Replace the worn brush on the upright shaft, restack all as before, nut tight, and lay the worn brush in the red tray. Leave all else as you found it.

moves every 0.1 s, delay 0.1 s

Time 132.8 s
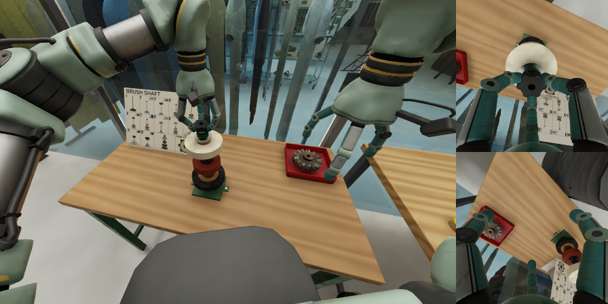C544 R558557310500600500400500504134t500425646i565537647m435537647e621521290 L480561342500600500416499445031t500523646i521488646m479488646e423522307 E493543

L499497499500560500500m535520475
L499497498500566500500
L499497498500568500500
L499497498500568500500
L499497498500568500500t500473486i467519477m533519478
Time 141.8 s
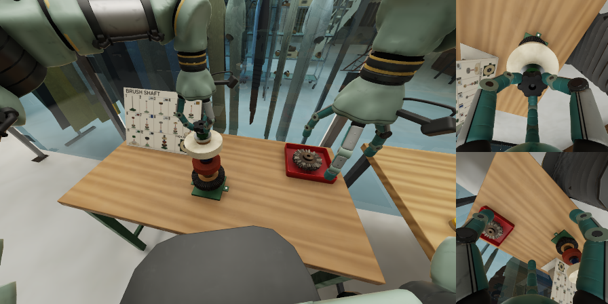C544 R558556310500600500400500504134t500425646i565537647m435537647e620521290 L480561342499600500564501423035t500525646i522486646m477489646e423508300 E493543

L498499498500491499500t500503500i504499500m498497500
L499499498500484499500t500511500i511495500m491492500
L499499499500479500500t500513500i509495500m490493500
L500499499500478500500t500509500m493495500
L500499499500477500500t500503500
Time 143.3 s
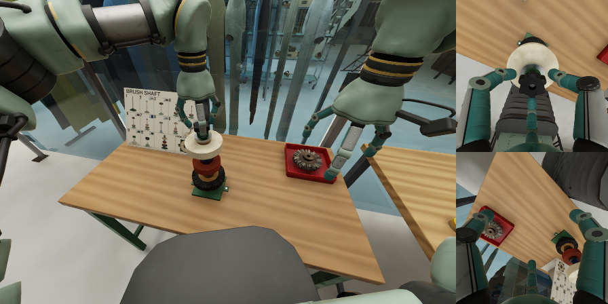C544 R558557310500600500400500504134t500425646i565537647m435537647e621521290 L480561342499600500555501583059t500538646i533481646m468481646e423512303 E493543

L499499498501472500500
Lt500489500i490506500m510506500
Lt500489500i490505500m509506500
Lt500496498i494503497m506504497
L499499499t500486493i480512489m520511489
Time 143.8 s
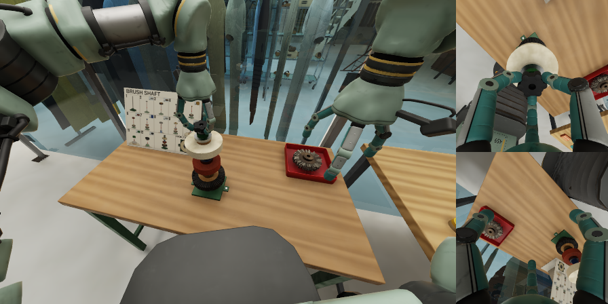C544 R558557310500600500400500504134t500425646i565537647m435537647e621521290 L480561342499600500533500594036t500526647i522487647m477487647e422512303 E493543

Lt500475486i469519477m532517477
L499498499500502500500t500473485i468520476m534518476
L499498499500511500500i469520477m533517477
L499497499500521500500m533516478
L499497498500529499500t500475487i471521478
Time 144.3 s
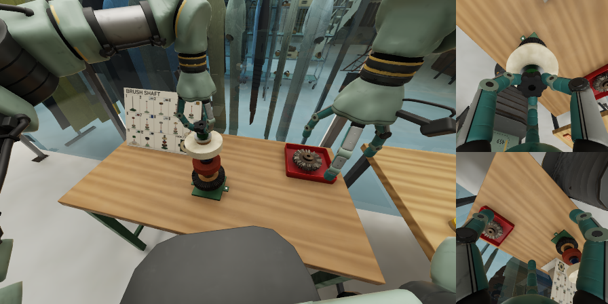C544 R558557310500600500400500504134t500425646i565537647m435537647e621521290 L480562342499600500539500592032t500524645i519487645m478489645e422512303 E493543

L499497498500532499500i471522478
L499497498500533500500
L499497498500533500500
L499497498500532500500
L499497498500532500500
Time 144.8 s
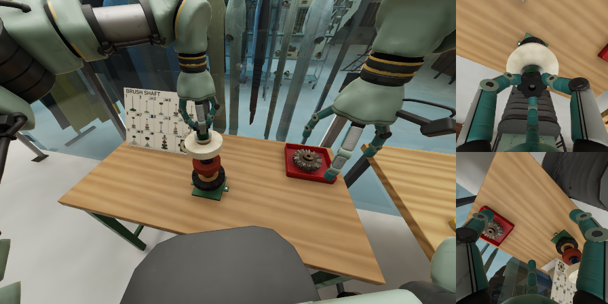C544 R558557310500600500400500504134t500425646i565537647m435537647e621521290 L480562342500600500579500561032t500524645i519487645m478490645e423511302 E493543

L499497498500533500500i472523478m534514478
L499497498500533500500
L499497498500533500500
L499497498500532500500i473524478m535513478
L499497498500526500500
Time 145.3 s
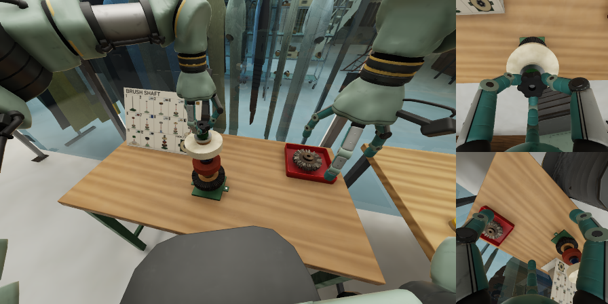C544 R558557310500600500400500504134t500425646i565537647m435537647e621521290 L480562342499600500597501523032t500524645i519487645m478490645e423510301 E493543

L499497498500519500500
L499497498500514500500
L499497498500513500500i474525478m535512478
L499497498500512500500
L499497498500512500500
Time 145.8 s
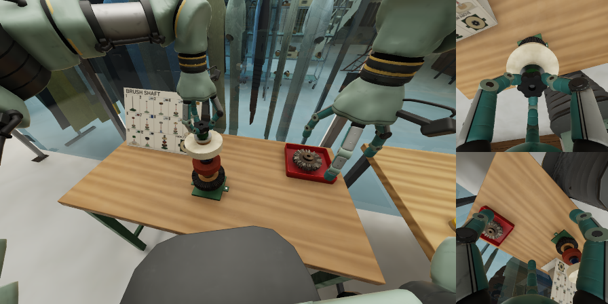C544 R558557310500600500400500504134t500425646i565537647m435537647e621521290 L480562342499600500600501496032t500524645i519487645m478490645e423509301 E493543

L499497498500512500500
L499497498500512500500i474526478m536511478
L498497498500512500500
L498497498500512500500
L498497498500513500500i475527478
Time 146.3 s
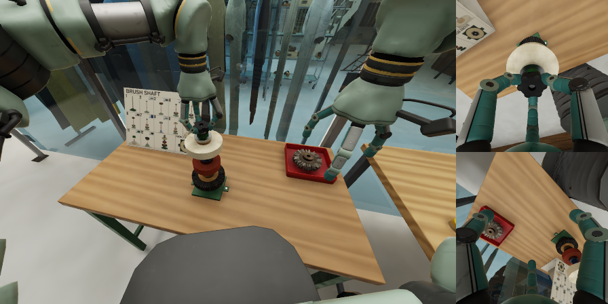C544 R558557310500600500400500504134t500425646i565537647m435537647e621521290 L480562342499600500598501482032t500524645i519487645m478490645e423509301 E493543

L499497498500513500500
L499497498500512500500
L499497498500512500500
L499497498500512500500i475528477m536510477
L498497498500513500500
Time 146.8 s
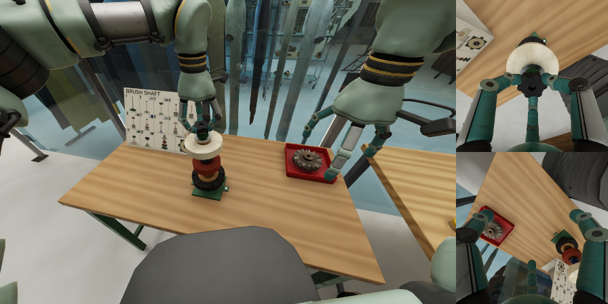C544 R558557310500600500400500504134t500425646i565537647m435537647e621521290 L480562342500600500594500467032t500525645i519487645m478490645e423509301 E493543

L499499498500498500500
Lt499475486i478530477m539507477
hold
hold
hold
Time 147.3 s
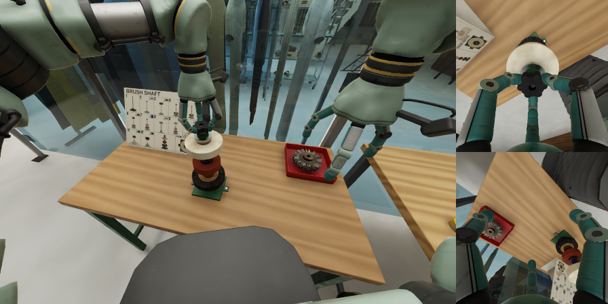C544 R558557310500600500400500504134t500425646i565537647m435537647e621521290 L480562342500600500595500469032t500525645i519487645m478490645e423509301 E493543

L499498498500501500500t500484493i482518487m523509488
L499498498500499500500t500497499i497504499m505501499
L499498498500498500500t500501500i501500500m499499500
L499498498500497500500t500502500i502499500m498499500
L499499498500497500500t500503500i503499500m498498500
L499497498500497500500t500506500i507497500m494496500
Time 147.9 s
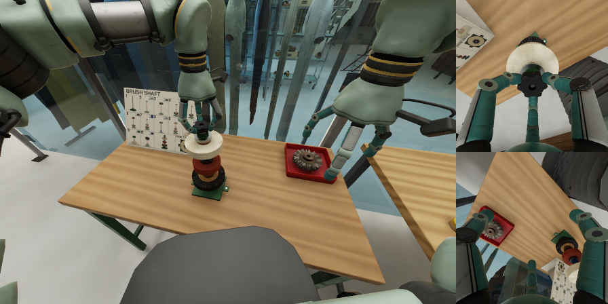C544 R558557310500600500400500504134t500425646i565537647m435537647e621521290 L480562342499600500596500472036t500527645i521486645m476489646e423509301 E493543

L499490499500498500500t500516501i517492501m486490501
L499480499t500513501
L495471499t500509501i510495501m492494501
L489467497
L474474496m499499500
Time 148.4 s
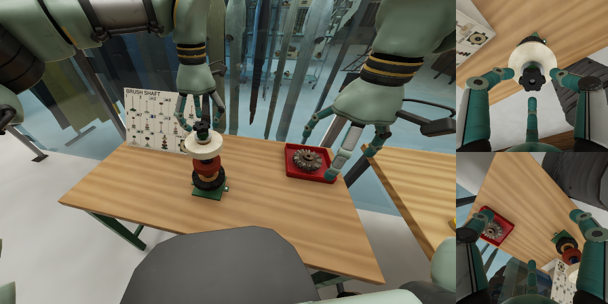C544 R558557310500600500400500504134t500425646i565537647m435537647e621521290 L480555342499600500597501475069t500542646i537478646m463479647e424504298 E493543

L459484494
L445495494
L439499493
L437501493
L437500492
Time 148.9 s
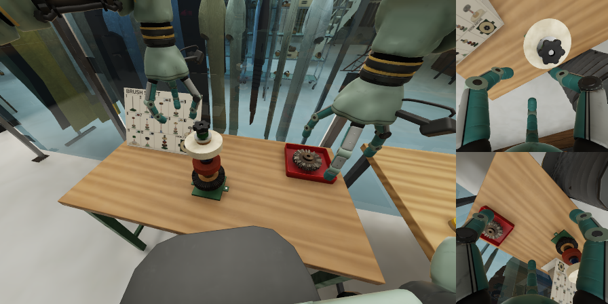C544 R558557310500600500400500504134t500425646i565537647m435537647e621521290 L460550340500600500597500475070t500542646i537478647m462479647e408503291 E493543

L437500492
L437500492
L436501493
L437500493
L439500493
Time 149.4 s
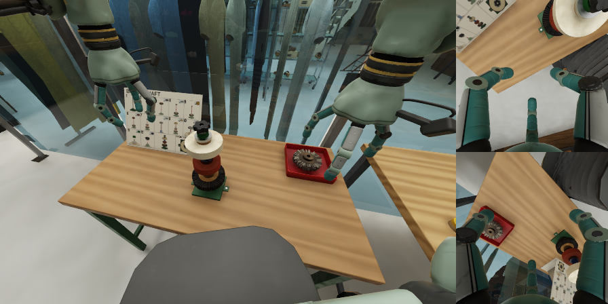C544 R558557310500600500400500504134t500425646i565537647m435537647e621521290 L433551338500600500597500475070t500542646i537478647m462479647e392505280 E493543

L445500493
L456500494
L468499496
L482499497
hold
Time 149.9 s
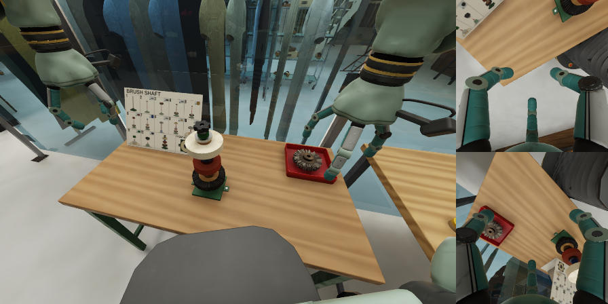C544 R558556310500600500400500504134t500425646i565537647m435537647e621521291 L414551336500600500597500475070t500542646i537478647m462479647e384506273 E493543

hold
hold
hold
hold
L501499499
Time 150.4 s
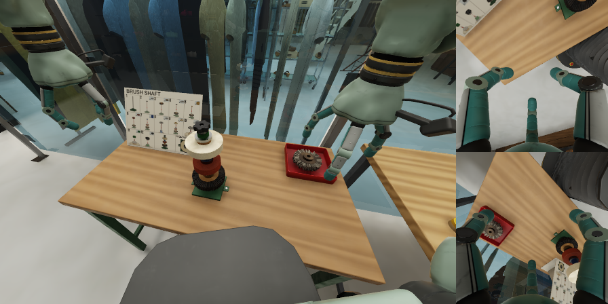C544 R558557310500600500400500504134t500425646i565537647m435537647e621521291 L412551335499600500597500475070t500542646i537478647m462479647e384506272 E493543

hold
hold
hold
hold
hold
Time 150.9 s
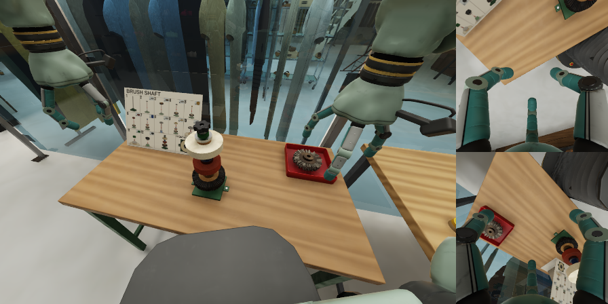C544 R558557310500600500400500504134t500425646i565537647m435537647e621521291 L412551335499600500597501475070t500543646i537478647m462479647e384506272 E493543

done
